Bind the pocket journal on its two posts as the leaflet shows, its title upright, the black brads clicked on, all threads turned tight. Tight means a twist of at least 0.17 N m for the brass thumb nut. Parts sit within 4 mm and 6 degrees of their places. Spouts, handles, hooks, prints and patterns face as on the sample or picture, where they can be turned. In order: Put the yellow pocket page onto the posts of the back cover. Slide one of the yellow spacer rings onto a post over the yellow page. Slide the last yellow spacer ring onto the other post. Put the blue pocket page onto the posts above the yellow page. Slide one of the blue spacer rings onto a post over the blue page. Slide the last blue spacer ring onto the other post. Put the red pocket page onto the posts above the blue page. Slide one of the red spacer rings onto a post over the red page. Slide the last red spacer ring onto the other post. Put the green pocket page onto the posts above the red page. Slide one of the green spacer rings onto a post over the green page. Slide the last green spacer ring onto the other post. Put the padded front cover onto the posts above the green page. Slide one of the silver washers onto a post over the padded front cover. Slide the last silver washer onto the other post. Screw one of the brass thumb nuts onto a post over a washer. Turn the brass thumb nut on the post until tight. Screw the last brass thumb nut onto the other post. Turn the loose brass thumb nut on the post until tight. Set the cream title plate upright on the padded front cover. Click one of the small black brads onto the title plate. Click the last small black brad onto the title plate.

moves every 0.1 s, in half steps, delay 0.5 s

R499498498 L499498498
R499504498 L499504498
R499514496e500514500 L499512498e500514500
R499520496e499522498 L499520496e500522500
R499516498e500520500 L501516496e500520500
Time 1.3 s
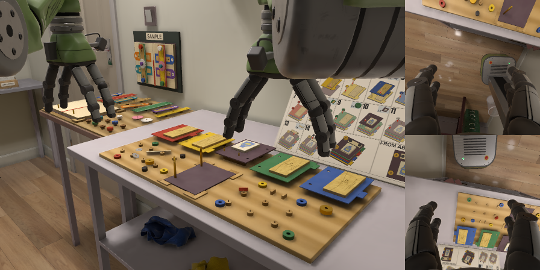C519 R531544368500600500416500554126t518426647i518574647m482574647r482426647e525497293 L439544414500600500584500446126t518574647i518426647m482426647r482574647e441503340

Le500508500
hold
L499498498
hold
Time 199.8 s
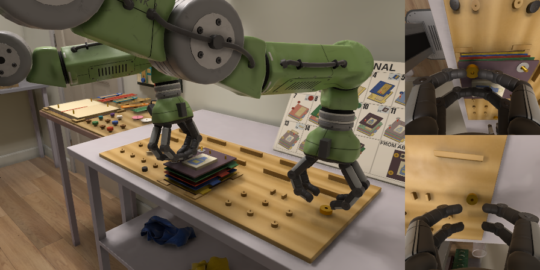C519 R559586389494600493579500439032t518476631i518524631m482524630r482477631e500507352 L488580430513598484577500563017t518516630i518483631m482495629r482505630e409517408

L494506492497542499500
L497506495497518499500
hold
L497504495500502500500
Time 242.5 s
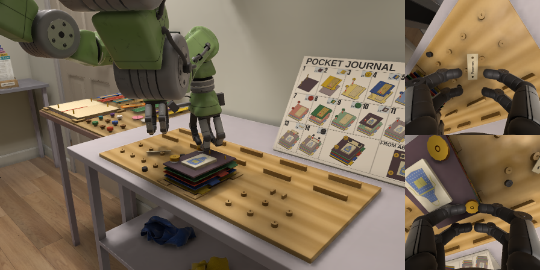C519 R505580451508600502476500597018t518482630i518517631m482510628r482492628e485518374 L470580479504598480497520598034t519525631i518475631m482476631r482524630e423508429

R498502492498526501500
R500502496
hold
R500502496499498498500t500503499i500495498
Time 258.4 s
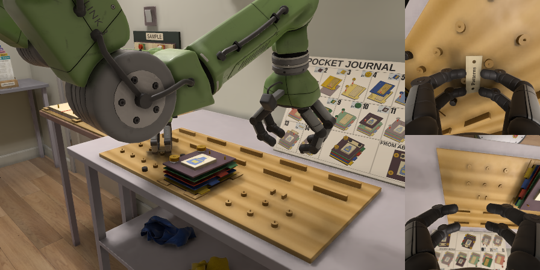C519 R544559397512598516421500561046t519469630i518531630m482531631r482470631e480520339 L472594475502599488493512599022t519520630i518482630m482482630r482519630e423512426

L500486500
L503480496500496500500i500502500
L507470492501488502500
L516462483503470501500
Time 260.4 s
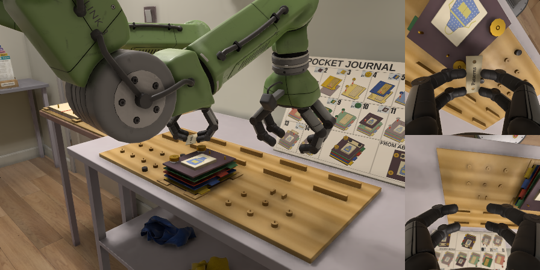C519 R544559397512598516421500561046t519469630i518531630m482531631r482470631e480520339 L496577454493600501400493497022t519520630i518482630m482482630r482519631e431501419

L513506486496470502500e516502505
L505504493498484501500
hold
hold
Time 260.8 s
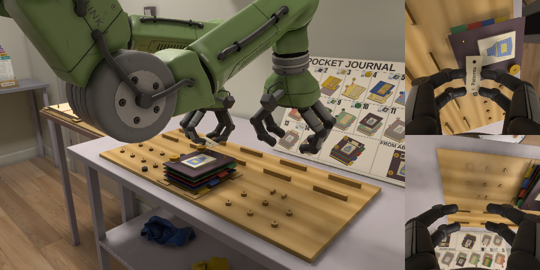C519 R544559397512598516421500561046t519469630i518531630m482531631r482470631e480520339 L504576447488599494416486447022t519520630i518482630m482482630r482519631e441496422

L497500499
hold
hold
L502504495
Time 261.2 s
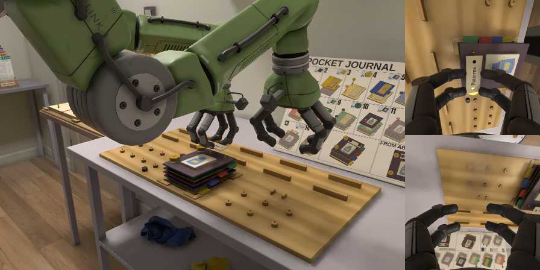C519 R544559397512598516421499561046t519469630i518531630m482531631r482470631e480521339 L507577444488599490428484432022t519520630i518482630m482482630r482519631e445496423

L503510489502498499500
L504512486
L502512487
L501510493
L498508496
L497506499
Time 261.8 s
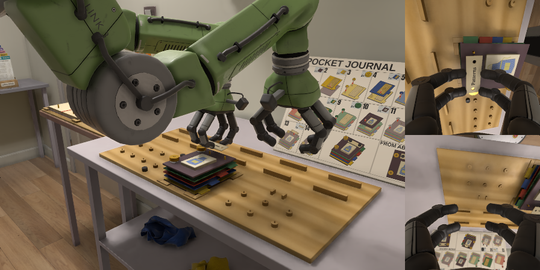C519 R544559397512598516421499561046t519469630i518531630m482531631r482470631e480521340 L507578444488599490428484432022t519520630i518482630m482482630r482519631e446496422

L498506501
L498506501
L497504499
hold
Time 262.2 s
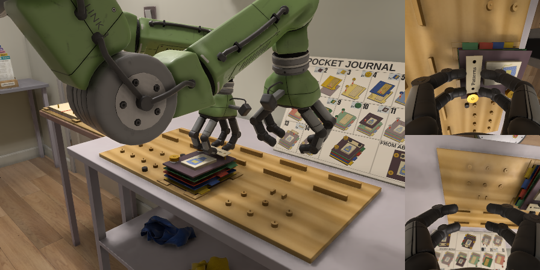C519 R544559397512598516421499561046t519469630i518531630m482531631r482470631e480521340 L508581442488599491429485432022t519520630i518482630m482482630r482519631e446497422

hold
Li500501500m500501500r500498499
Lt500500501i500501500m500501500r500500501
Lt500501500i500499500m500499500r500501500
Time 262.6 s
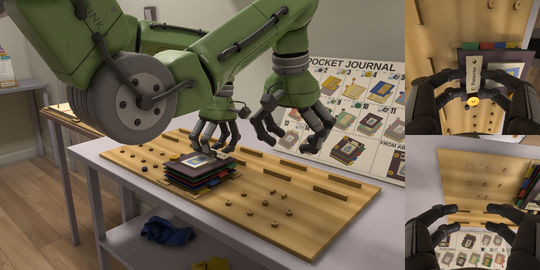C519 R544559397512598516421499561046t519469630i518531630m482531631r482470631e480521340 L508582442488599491429485432022t519520629i518482630m482482630r482519631e446497422

Lt500502500i500498500m500498500r500502500
Lt500503500i500497500m500497500r500503500
Lt500503500r500503500
Lt500503501i500497501r500503500
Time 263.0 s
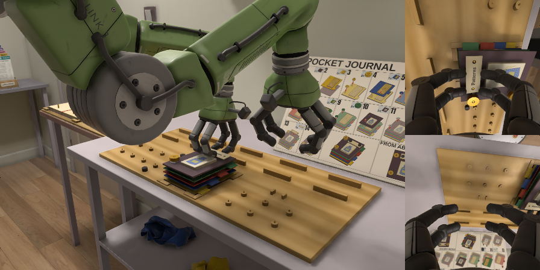C519 R544559397512598516421499561046t519469630i518531630m482531631r482470631e480521340 L508582442488599491429485432022t519520629i518482630m482482630r482519631e446497422

Lt500503501r500503500
Lt500503501i500497501
Lt500503501
L497498499i500497501r500503501
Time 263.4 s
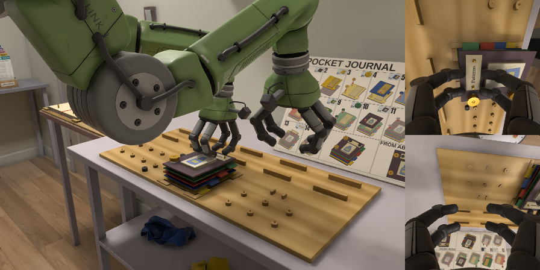C519 R544559397512598516421499561046t519469630i518531630m482531631r482470631e480521340 L508582442488599491429485432024t519521629i518481630m482480630r482520630e446497422

Li500497501
L494492501502498499500t500502502
L489484508504494498500
L477478524506490499500t500500501m500499500r500499500
L462476539510484502500t500498500
L446480552513478502500m500498500
L435484564515474503500
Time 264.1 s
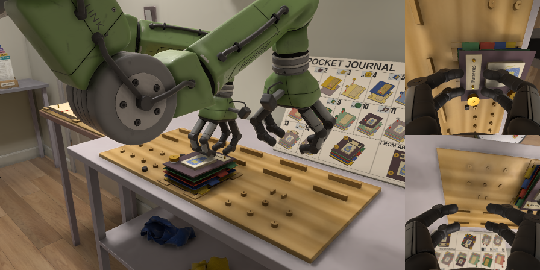C519 R544559397512598516421499561046t519469630i518531630m482531631r482470631e480521340 L508582442488599491429485432030t519524629i518478630m482479630r482523630e446497422

L429494570515472503500
L430506569516472505500
L439520560514474506500
L455530547512480505500
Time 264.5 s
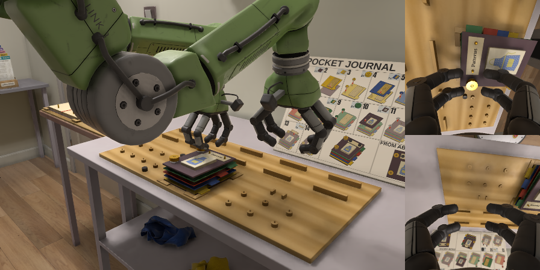C519 R544559397512598516421499561046t519469630i518531630m482531631r482470631e480521340 L503578448489599495435489424031t519524630i518477631m482478630r482523631e441497421

L470536529509488504500
L485534515505494502500
L493524504
L496510500
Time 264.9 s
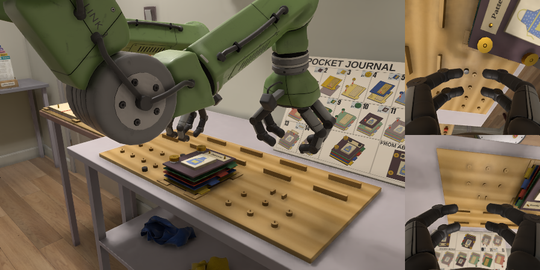C519 R544559397512598516421499561046t519469630i518531630m482531631r482470631e480521340 L488578463487599503452496412031t519523630i518477631m482477630r482523631e433497422

hold
hold
hold
L501516497t500498500i500501500m500501500r500499500
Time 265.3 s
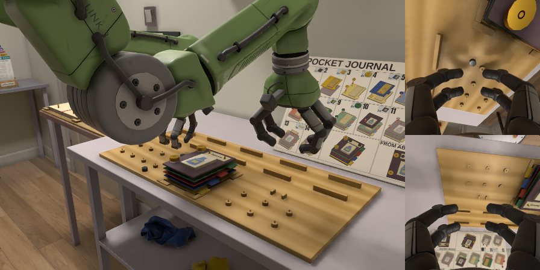C519 R544559397512598516421500561046t519469630i518531630m482531631r482470631e480521340 L483585468484599506460499408031t519523630i518477631m482477630r482523631e431500423

L503532496i500504499m500504499r500496499
L501532497i500502500m500502500r500498500
L500522500503500501500i500502500r500498500
Lt500497499i500505498m500505498r500495498
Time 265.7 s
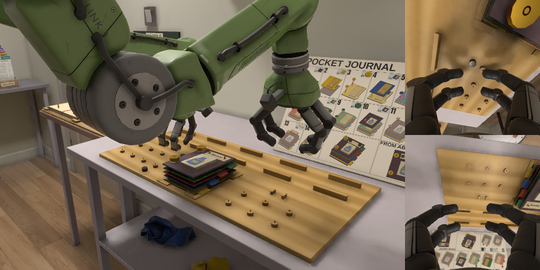C519 R544559397512598516421500561046t519469630i518531630m482531631r482470631e480521340 L482586468484599507460500408031t519523630i518477631m482477630r482523631e431501423

L499502498t499500500i500500501m500500501r500499500
Lt500498499i500504499m500504499r500496499
Lt500499501i500499501m500500501r500501501
Lt500499500i500503499m500503499r500498500
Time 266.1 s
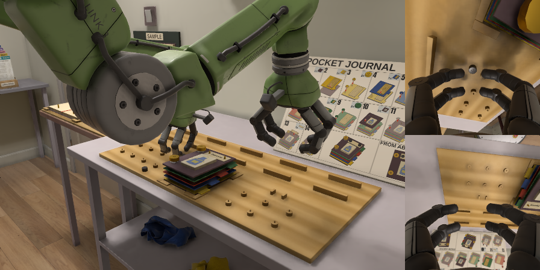C519 R544559397512598516421500561046t519469630i518531630m482531631r482470631e480521340 L483591468484598507460500408026t519521630i518479630m482479630r482521630e432502424

Lt500496501i500504501m500503501r500497501
Lt500495501m500504501r500496501
Li500504501m500504501r500496501
Lt500496500i500505500m500505500r500495500
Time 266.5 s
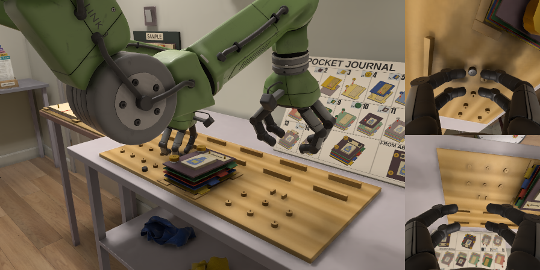C519 R544559397512598516421500561046t519469630i518531630m482531631r482470631e480521340 L483592468484598508460501408022t518520630i518482630m482482630r482517630e433503424

Lt500496500m500504500
Lt500499500i500501500m500503500
Lt500499498i500504498m500502498r500498498
hold
L497496499t500498499i500505498m500503499r500497499
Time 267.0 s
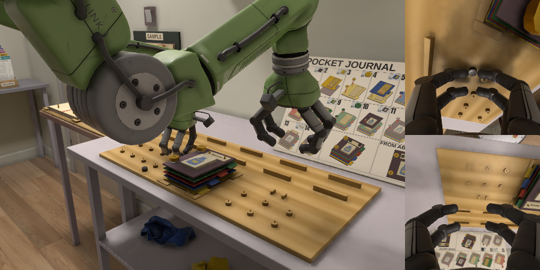C519 R544559397512598516421500561046t519469630i518531630m482531631r482470631e480521340 L483592468484598508460501408013t518515631i518486631m482486631r482514631e433503424

L499490498t500497499m500502500
L501476497
L503462494500504500500
L514446484500514500500
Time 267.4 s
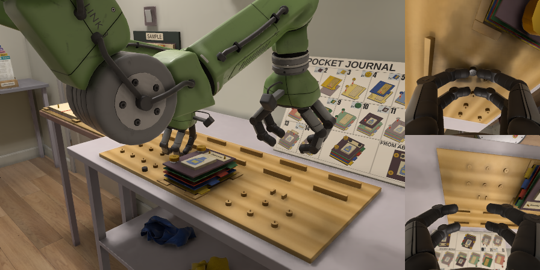C519 R544559397512598516421500561046t519469630i518531630m482531631r482470631e480521340 L483592468484598508460501408010t518513631i518488631m482490630r482510630e433503424

L530436471500524500500
L549438451500538500500
L564448436498548501500
L573462429498556501500
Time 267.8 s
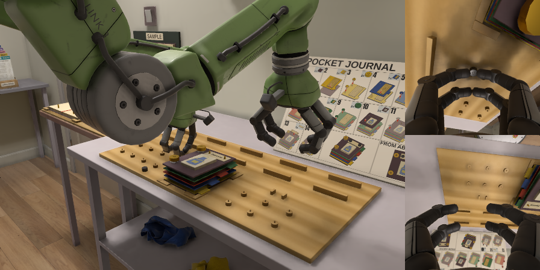C519 R544559397512598516421500561046t519469630i518531630m482531631r482470631e480521340 L483590468484598508460501408009t518514631i518489631m482492629r482508629e432502423

L575476428498558501500
L570490431500554500500
L563498439499548498500
L546506455499536498500
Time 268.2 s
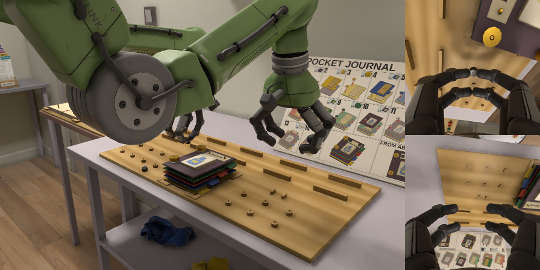C519 R544559397512598516421500561046t519469630i518531630m482531631r482470631e480521340 L489578462486598511445501417009t518514631i518489631m482492629r482508629e432498420

L527510470497524499500
L510508485
L503502496
hold
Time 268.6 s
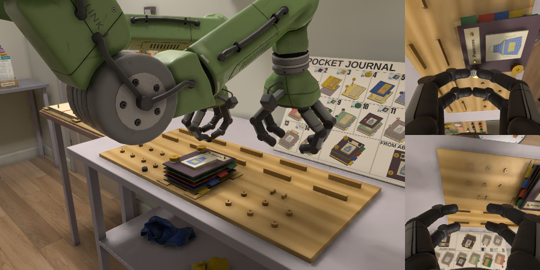C519 R544559397512598516421500561046t519469630i518531630m482531631r482470631e480521340 L505572447490598516416500446009t518514631i518489631m482492629r482508629e438496416

hold
hold
L497498499
hold
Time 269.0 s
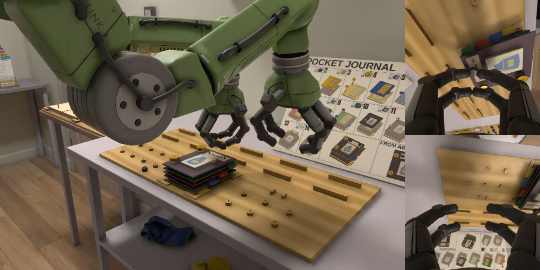C519 R544559397512598516421499561046t519469630i518531630m482531631r482470631e480521340 L513574440493598516407500463009t518514631i518489631m482492629r482508629e443497415

L496498500
hold
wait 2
L501508493
L504516486503498501500
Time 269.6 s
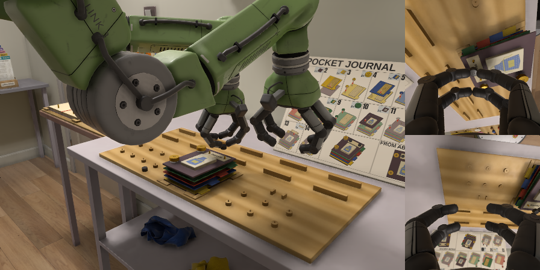C519 R544559397512598516421499561046t519469630i518531630m482531631r482470631e480521340 L513574440494599516407500462009t518514631i518489631m482492629r482508629e443497415

L502516487
L502512495
L497510499
L496508500
L497506499
